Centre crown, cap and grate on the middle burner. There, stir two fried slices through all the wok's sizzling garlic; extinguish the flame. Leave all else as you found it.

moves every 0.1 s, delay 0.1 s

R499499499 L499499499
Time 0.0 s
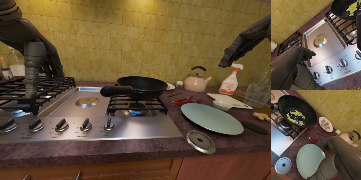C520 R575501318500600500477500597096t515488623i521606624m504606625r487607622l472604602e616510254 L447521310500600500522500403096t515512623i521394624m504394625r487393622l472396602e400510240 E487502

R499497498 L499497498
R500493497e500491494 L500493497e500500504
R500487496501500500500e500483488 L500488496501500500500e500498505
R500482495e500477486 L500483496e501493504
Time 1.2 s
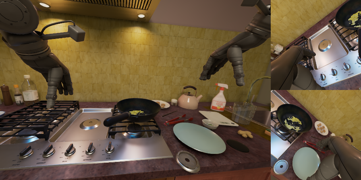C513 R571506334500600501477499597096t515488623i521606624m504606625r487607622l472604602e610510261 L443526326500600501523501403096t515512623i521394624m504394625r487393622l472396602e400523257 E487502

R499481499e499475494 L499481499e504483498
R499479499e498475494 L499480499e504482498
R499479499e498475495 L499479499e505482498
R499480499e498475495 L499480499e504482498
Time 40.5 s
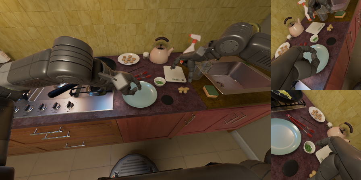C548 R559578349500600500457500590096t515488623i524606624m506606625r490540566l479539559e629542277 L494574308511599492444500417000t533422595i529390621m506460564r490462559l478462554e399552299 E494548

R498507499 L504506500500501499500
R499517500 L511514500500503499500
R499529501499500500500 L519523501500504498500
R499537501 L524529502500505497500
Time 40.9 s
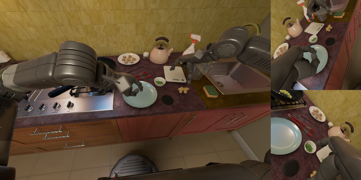C548 R559582350500600500457500590096t515488623i524606624m506606625r490540566l479539559e629543277 L497577308512599492443500418000t533422595i529390621m506460564r490462559l478462554e401554300 E494548

R498543501499500499500 L528535503499506496500
R498546502 L530537503500506496500
R497548502499500499500 L531539502500506496500
R497548501e496507508 L531538502500507495500
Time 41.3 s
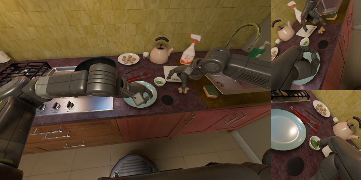C548 R559600350501600498457502590096t515488623i524606624m506606625r490540566l479539559e629547278 L508592310515598490436502423000t533422595i529390621m506460564r490462559l478462554e408565303 E494548

R497546501e496507509 L531538503500507495500
R498541501500500500500 L530538503500506496500
R498536500 L529536502500506496500e519523499
R499529500 L526532502500506496500
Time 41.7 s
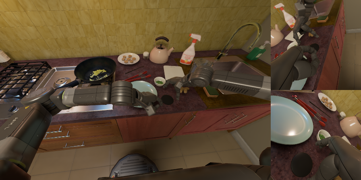C548 R558619351501600497457503590096t515488623i524606624m506606625r490540566l479539559e627551282 L522608311520597487429505430000t533422595i529390621m506460564r490462559l478462554e417578303 E494548

R499520499500500500500 L520525502500504497500
R499513498 L514518501500502498500
R499505498 L507508500501501498500
L501501499501501499500
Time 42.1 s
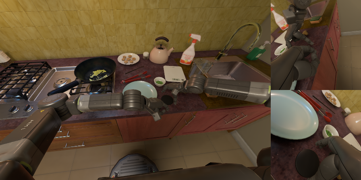C548 R558630351501600497457503590096t515488623i524606624m506606625r490540566l479539559e625554284 L532620312523596485425508435000t533422595i529390621m506460564r490462559l478462554e423585302 E494548

R499499499 L498499499
hold
hold
hold
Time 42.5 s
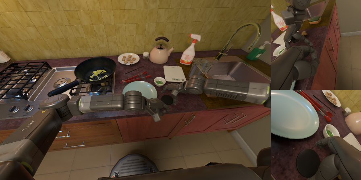C548 R558630351501600497457503590096t515488623i524606624m506606625r490540566l479539559e625554285 L532621312523596486424509435000t533422595i529390621m506460564r490462559l478462554e423586302 E494548

R499498499
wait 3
R499500499
R499502499
R499504499
R499505499
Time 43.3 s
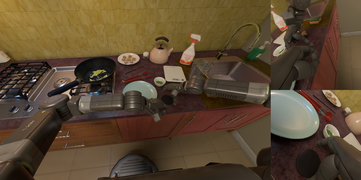C548 R558631352501600497457503590096t515488623i524606624m506606625r490540566l479539559e625554285 L532621312523596486424509435000t533422595i529390621m506460564r490462559l478462554e423586302 E494548

R499505499
R499504499
R498504499
R498504499
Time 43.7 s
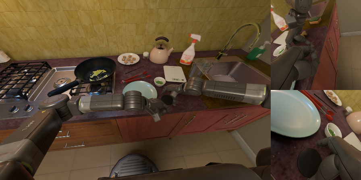C548 R558633351501600497457503590096t515488623i524606624m506606625r490540566l479539559e625555285 L532621312523596486424509435000t533422595i529390621m506460564r490462559l478462554e423586302 E494548

R499504498
R499504498
R499504499
R499504499
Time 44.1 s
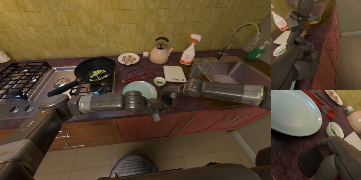C548 R557636351501600497457503590096t515488623i524606624m506606625r490540566l479539559e625556286 L532621312523596486424509435000t533422595i529390621m506460564r490462559l478462554e423586302 E494548

R499498499
R500498498
hold
hold
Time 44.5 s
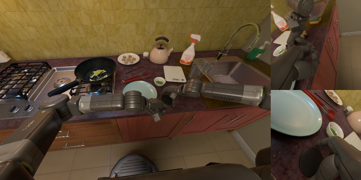C548 R557636351501600497457503590096t515488623i524606624m506607625r490540566l479539559e625557286 L532621312523596486424509435000t533422595i529390621m506460564r490462559l478462554e423586302 E494548

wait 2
R499499498
R500499497
R502499494
R503499491
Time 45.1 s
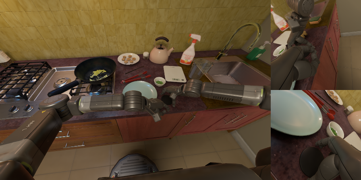C548 R558636351501600497457503590096t515488623i524606624m506607625r490540566l479539559e625557285 L532621312523596486424509435000t533422595i529390621m506460564r490462559l478462554e423586302 E494548

R504499489
R505499487m500499500
R506499486
R506499485
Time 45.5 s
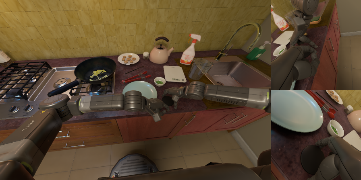C548 R560636347501600497457503590096t515488623i524606624m506607625r490540566l479539559e627557282 L532621312523596486424509435000t533422595i529390621m506460564r490462559l478462554e423586302 E494548

R506499485
R506498485 L500500500
R506499485m500499500 L503502501
R505499485 L506505501
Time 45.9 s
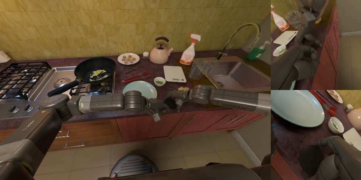C548 R563636341501600497457503590096t515488623i524606624m506606625r490540566l479539559e630557276 L532621312523596486424509435000t533422595i529390621m506460564r490462559l478462554e423586302 E494548

R505499486 L510509503
R505499488 L513512505
R503499490m500501500 L515513506
R502499492 L516514506
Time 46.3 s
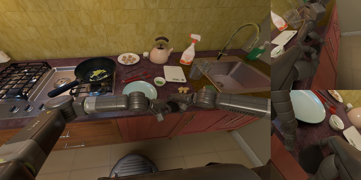C548 R565636335501600497457503590096t515488623i524606624m506606625r490540566l479539559e632557270 L537625314523596486424509435000t533422595i529390621m506460564r490462559l478462554e428588302 E494548

R501499494 L516514506
R501499496 L514513506
L511509504
L507506503
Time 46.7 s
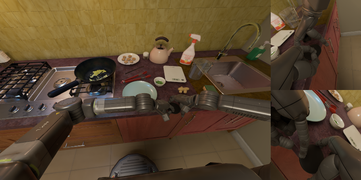C548 R566636333501600497457503590096t515488623i524606624m506607625r490540566l479539559e633556268 L544631317523596486424508435000t533422595i529390621m506460564r490462559l478462554e435591302 E494548

L503503501
hold
hold
hold
